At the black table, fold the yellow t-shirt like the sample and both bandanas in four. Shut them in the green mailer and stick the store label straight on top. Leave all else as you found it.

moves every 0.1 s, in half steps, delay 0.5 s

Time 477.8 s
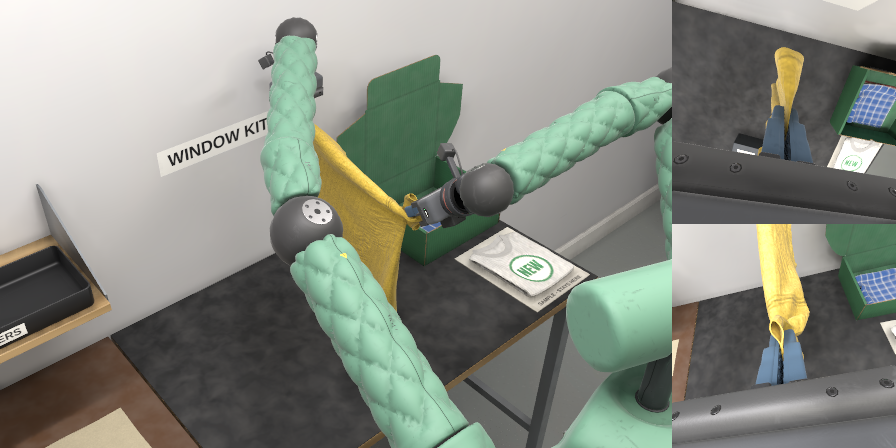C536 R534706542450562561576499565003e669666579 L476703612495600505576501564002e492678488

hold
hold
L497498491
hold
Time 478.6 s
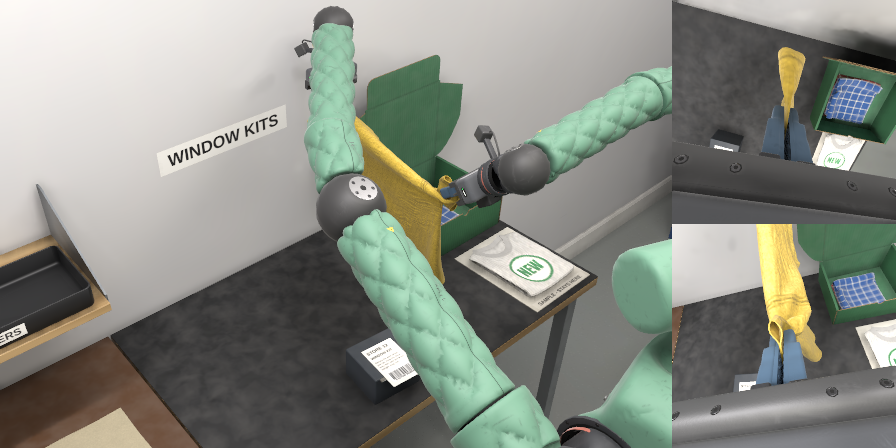C536 R550706555450562561576499565003e682665590 L491703625495600505577501564002e505677498

R497496495 L499498491
L502498494
hold
R503498497
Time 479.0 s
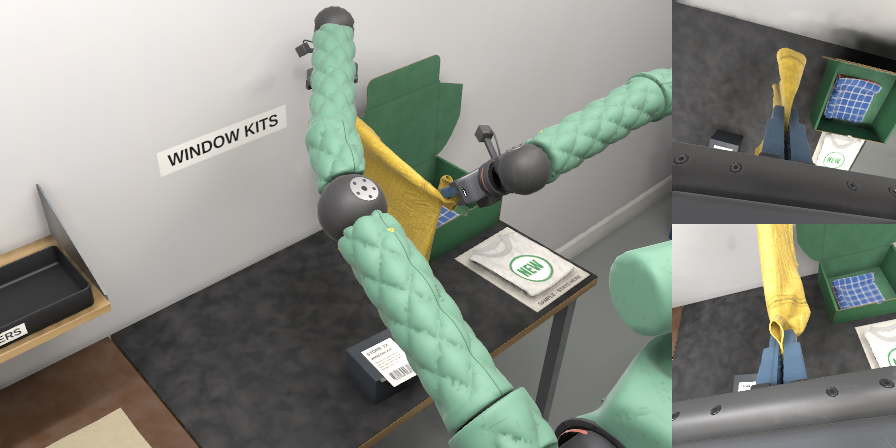C536 R551706556449562560576500565003e683666590 L493703626495600504577501564002e506677499

hold
hold
R497496495
hold
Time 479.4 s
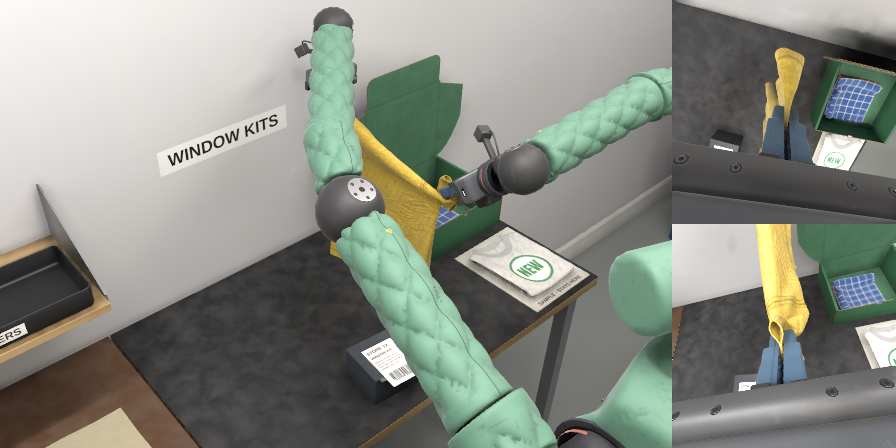C536 R551706556449562560576499565003e683666590 L493703626495600504577501564002e506677499

hold
hold
hold
hold
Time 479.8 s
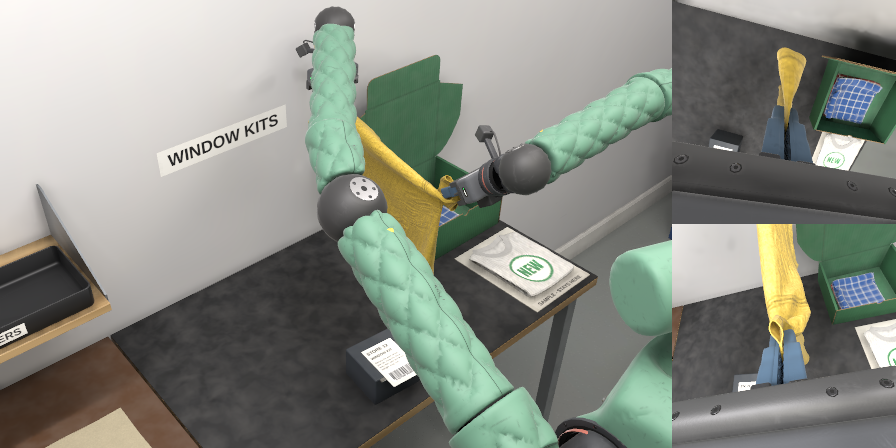C536 R551706556449562560576499565003e683666590 L493703626495600504577501564002e505677499

hold
hold
hold
hold
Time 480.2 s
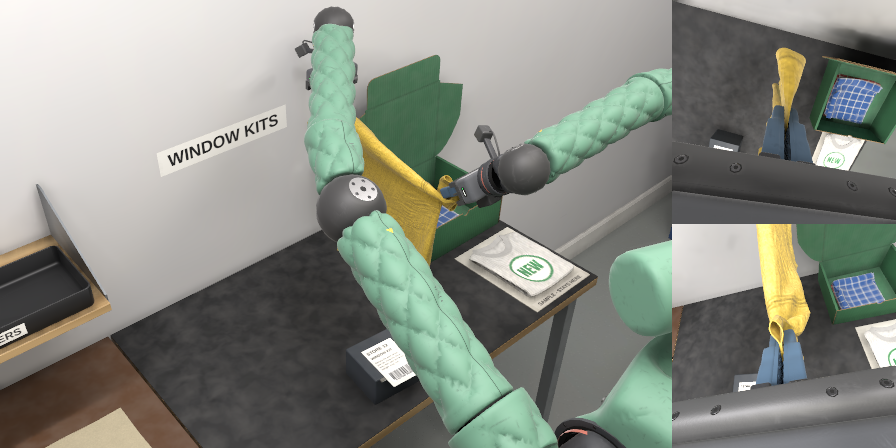C536 R551706556449562560576499565003e683666590 L493703626495600504577501564002e506677499

hold
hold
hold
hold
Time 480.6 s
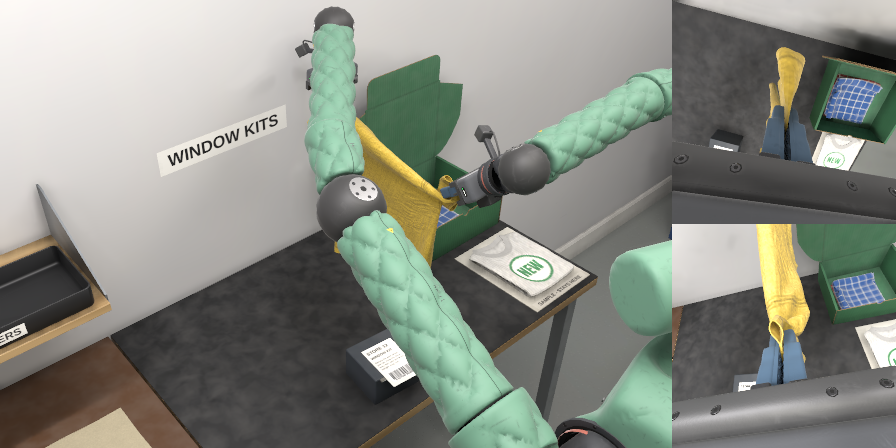C536 R551706556449562560576499565003e683666590 L493703626495600504577501564002e506677499

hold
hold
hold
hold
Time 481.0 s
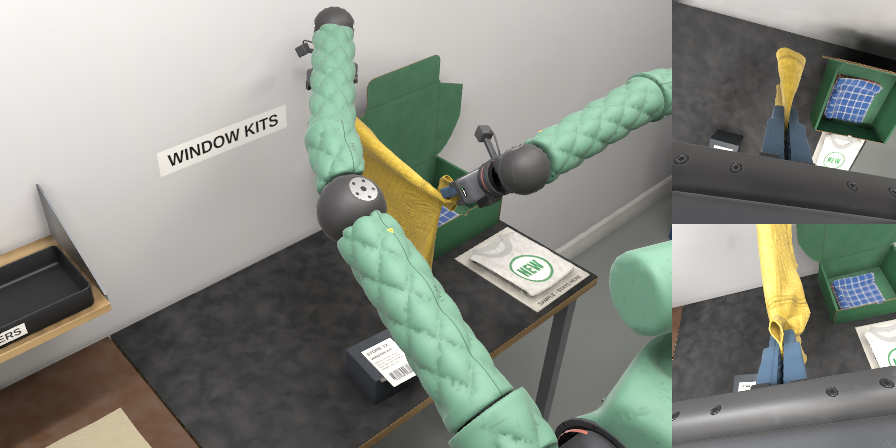C536 R551706556449562560576499565003e683666590 L493703626495600504577501564002e506677499

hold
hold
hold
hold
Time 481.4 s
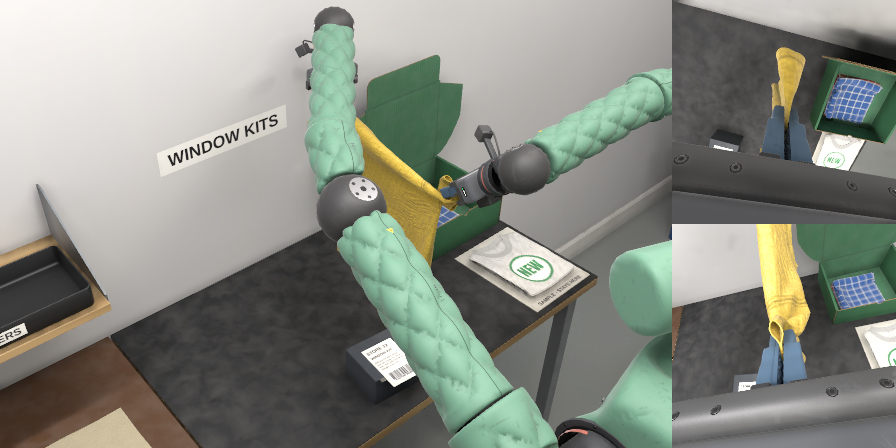C536 R551706556449562560576499565003e683666590 L493703626495600504577501564002e506677499

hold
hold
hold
R500508500 L501506498
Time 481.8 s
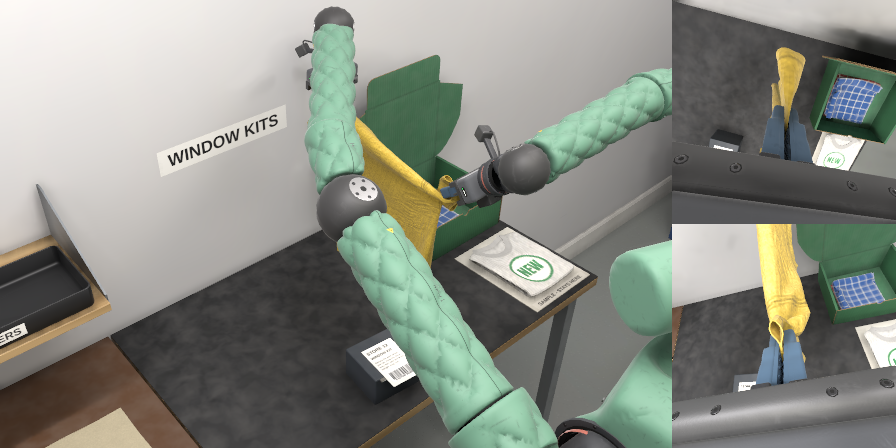C536 R551706556449562560576499565003e683666590 L493703626495600504577501564002e506677499

R500520506 L499516502
R498534512498500499500 L498526506
R497540514 L497532508502500501500
R498542512499500497500 L497534508
R497542509 L496534505
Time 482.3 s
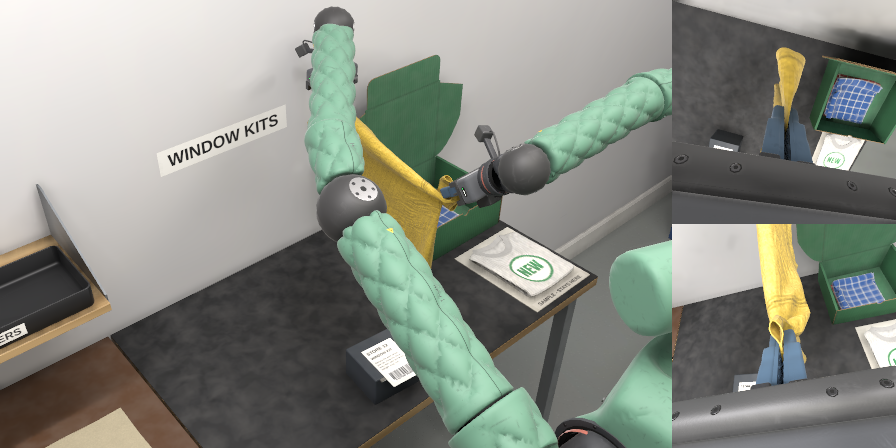C536 R551707556449562560576499565003e683666590 L493704626495600505577501564002e506678499

R494536504498500499500 L497530503502500501500
R495532503498500499500e496522511 L498526499504500501500
R498528499 L497524497
R497524495501498498500 L496522494503500499500
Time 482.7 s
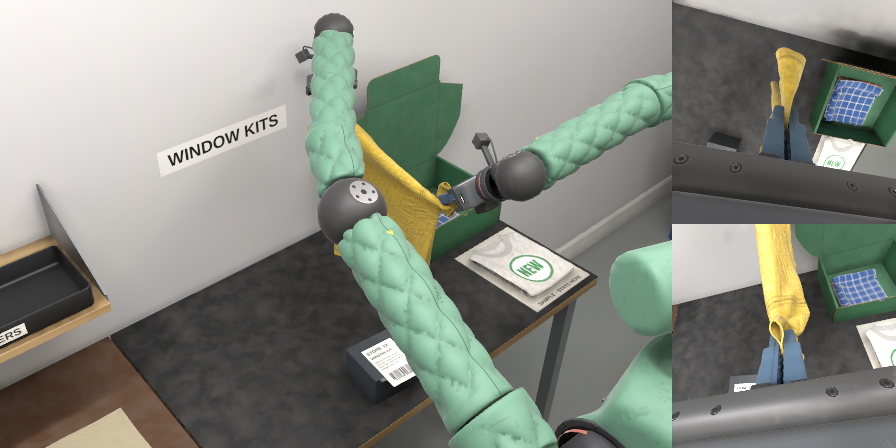C536 R551715559450563560576500564003e683671593 L492710628495600505576501564002e505682501

R491520489501498496500 L491520489503500497500e499522508
R484518484501500496500 L485518482503500497500e489518501
R476514477501500496500 L477514475503502497500e481520494
R471514472503500497500 L471514472504502495500e475524492
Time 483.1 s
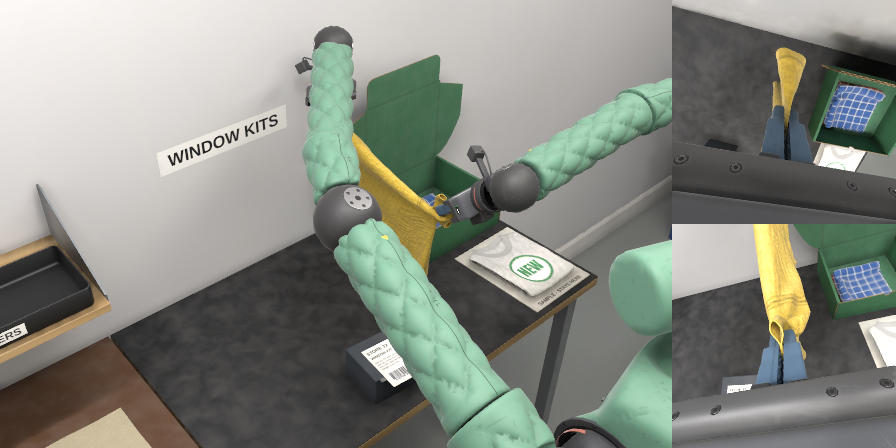C536 R550722561450564559577500564003e682674594 L492716630494600506576500564002e502684500

R470516469503500497500 L470514469e476524490
R470516469503500497500 L470516469503500497500e474524489
R471518472504500495500 L473520472504500495500e475526487
R473522474504500493500 L473522472504500493500
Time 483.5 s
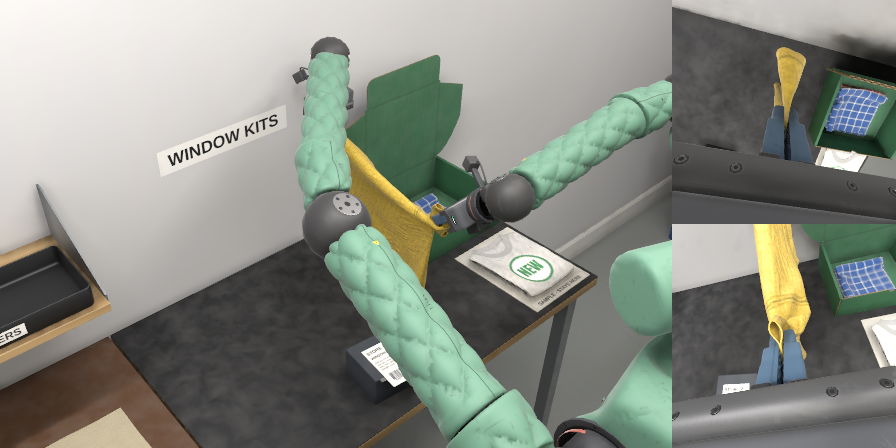C536 R547727559452564559576498565003e676674595 L489721627496600508577498564002e496685496

R473526474504500493500 L473526472504502493500
R473530472504500495500 L473530472506502496500
R471532472504500495500 L471532472506500496500
R471534472504500493500 L471532472504500493500
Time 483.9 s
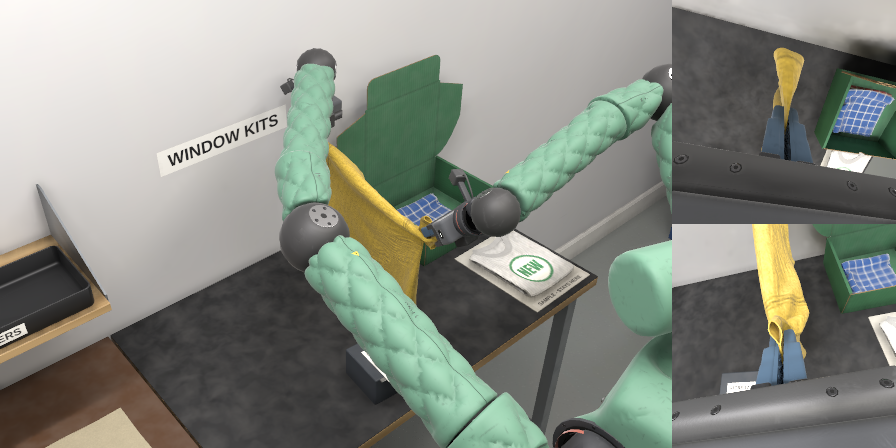C536 R541731554453564561576495564003e663672594 L483725623498599510577495564002e487687489

R470534471504500493500 L471534472504502493500
R470536469504500493500 L470538471504502493500e474536483
R470540469504500495500 L470538471506500496500
R473538472504500495500 L474534470506500496500
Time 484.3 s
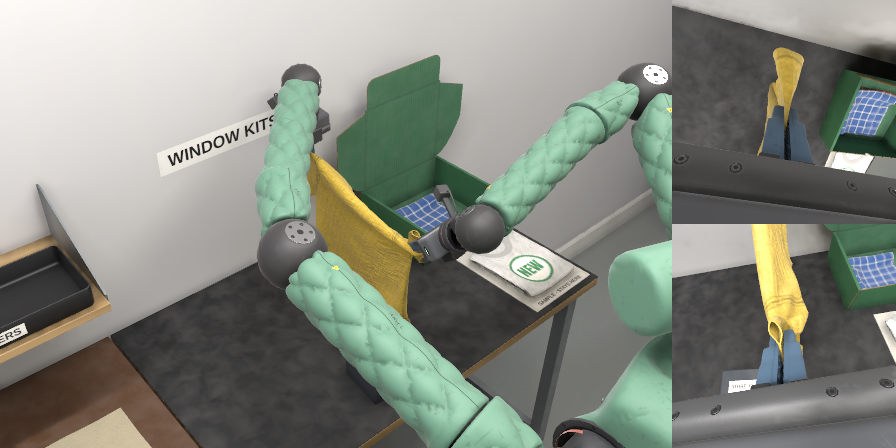C536 R536737549456564563576489564003e650672593 L478731618502599514577490563002e478691482

R483522482 L484522480503500497500
R494506492 L494506492
hold
hold
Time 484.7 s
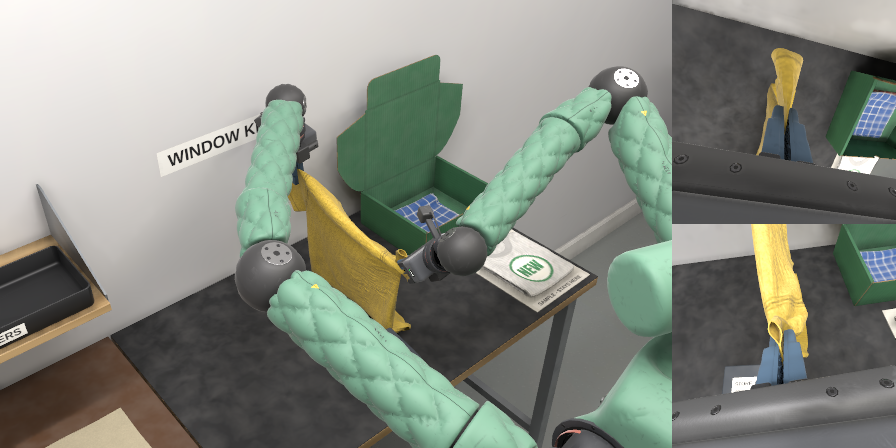C536 R529745544459565565576484564003e636673591 L471739612507598517576484562002e470696475

hold
hold
R503498499
R506498502 L504496499
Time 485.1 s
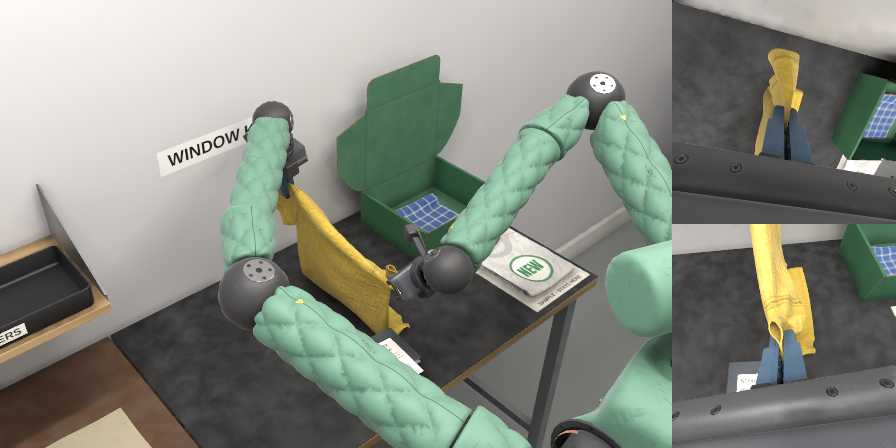C536 R525750541461564566575482563003e631674590 L468744609508598518576482562002e467699472

hold
R504496501
hold
hold
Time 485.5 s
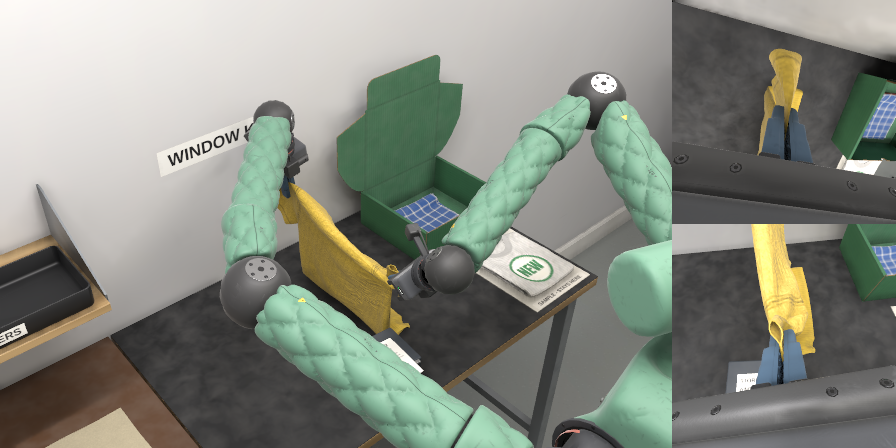C536 R526750541460564565575482563003e631674590 L468744609508598518576482562002e468699472

hold
hold
hold
hold
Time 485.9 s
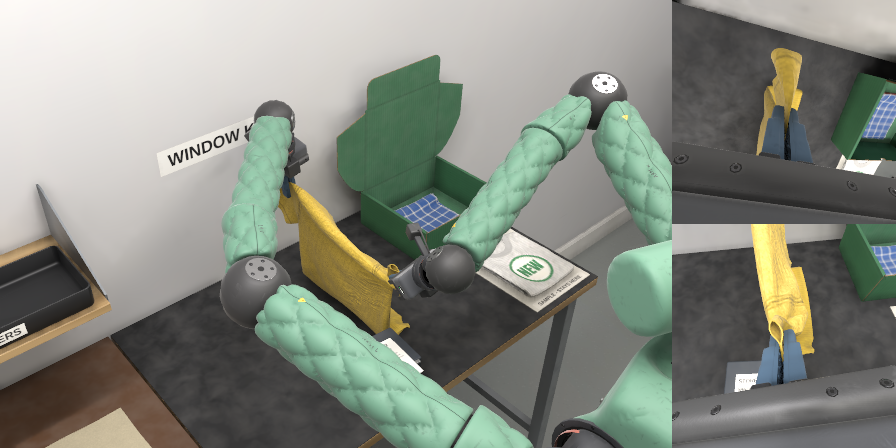C536 R526750542460564565575482563003e632674590 L468744610508598518576482562002e468698472

R490514486503500497500 L489514488503500497500
R477532475504500495500 L476532477504500495500
R466544470504500493500e430520481 L466544470504502493500e480540485
R467542472504500493500 L468544470504502493500
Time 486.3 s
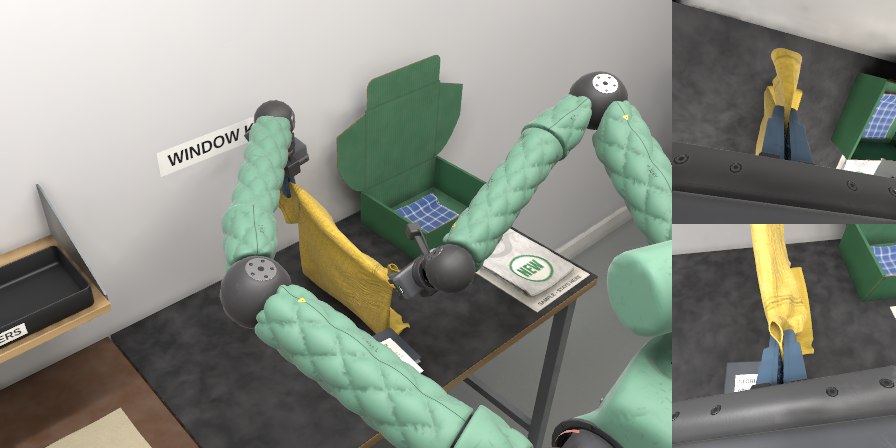C536 R526750542460564565575482563003e632674590 L468744610508598518576482562002e468698472

R470540471504500493500 L471540472506500496500
R473538472504500495500 L473538472506500496500
R473538472504500495500 L473538472506500496500
R475536475504500495500 L475540473504502493500
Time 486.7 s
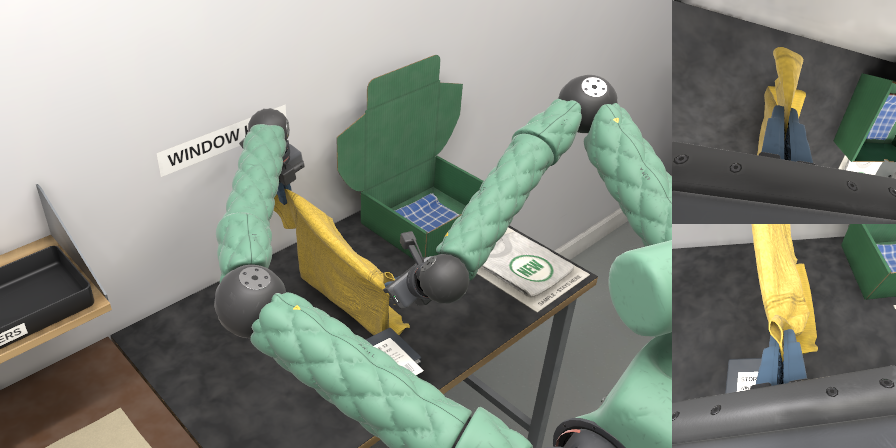C536 R522755539462564567575479563003e623676588 L464750607511597520576479562002e464702468

R473536474504500493500 L473538474504502493500e487538487
R473534474504500493500 L475538475504500495500
R475532475504500493500 L473534474506500496500
R477532475504500495500 L477534475506500496500
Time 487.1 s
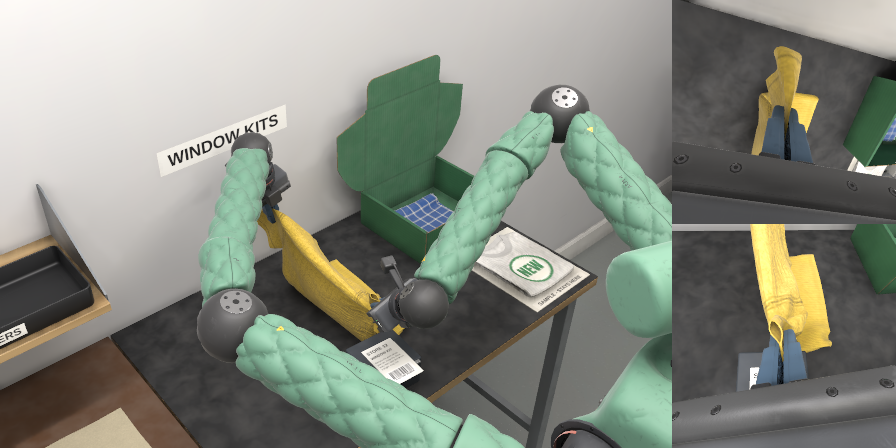C536 R516764533465564569574473562003e609679583 L458759601515596524575474561002e458709461

R474530477504500495500 L475534475506500494500
R476528477503500492500 L476532477504502493500
R477528475503500492500 L477532475504502495500
R477528475503502492500 L478532478506500496500e494534494
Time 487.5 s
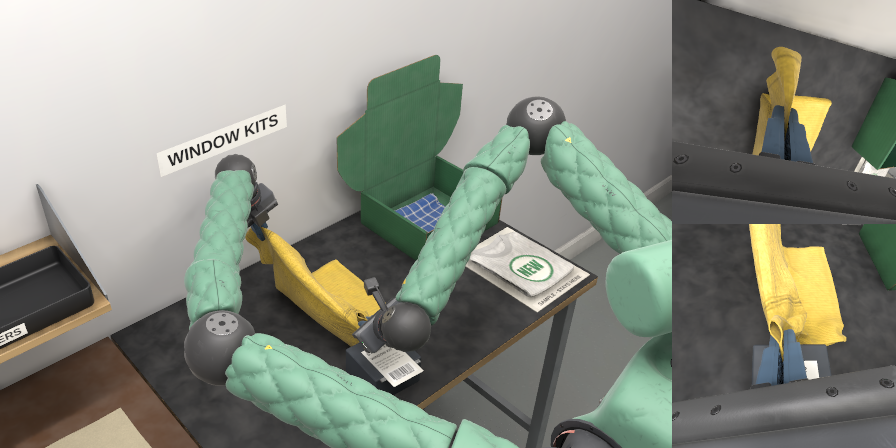C536 R509772528469564571572468561003e597683578 L452767596519594527574468559002e453714454

R476526477504502493500 L477532475506500496500e494532487
R476526477504500493500 L475532475506500494500
R476526477502500494500 L477532475504502493500
R476526477502500494500 L478534478504500495500
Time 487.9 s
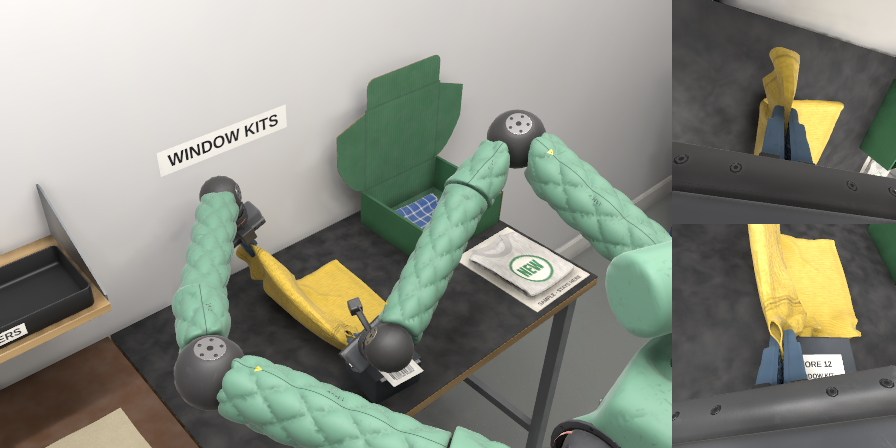C536 R503779523472563572571463560003e588688573 L446775591523593530573463557002e450721448

R476524477504500493500 L478532478506500496500
R478524478504500493500 L478526478506500496500
R481520481502502494500 L481524481504502495500
R487512487501502496500 L487516487503500497500
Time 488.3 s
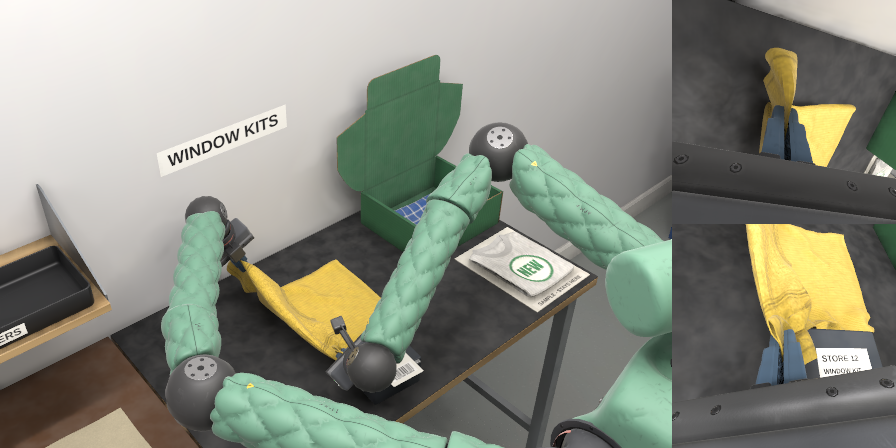C536 R498785519476563574569458558003e579692567 L440782586527590533572458556002e448726442

R496504494 L497508495e504514514
hold
hold
L503494499
